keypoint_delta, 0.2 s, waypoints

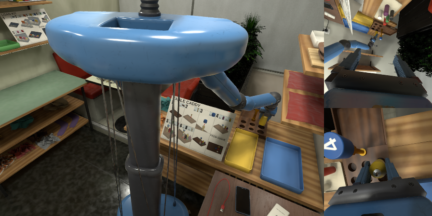R 740 801 1083, 17 93 33, 89 0 -46, 41. L 118 478 1215, 83 53 -16, 19 0 98, 94. Base. Camera 915, 1 56 83, 100 -2 0

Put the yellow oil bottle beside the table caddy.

R502511501514501499500501494 L500500500 B500500500
